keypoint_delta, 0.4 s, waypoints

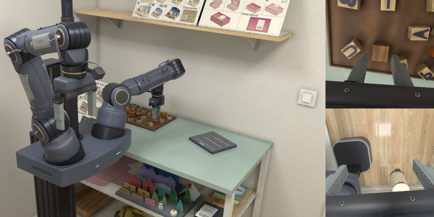R -217 391 916, 0 100 0, -51 0 -86, 110. L -2 836 2048, 0 100 -1, 48 1 87, 38. Base. Camera 892, 2 36 93, 100 -5 0

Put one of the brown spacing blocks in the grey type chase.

R500500500 L499523501 B500500500
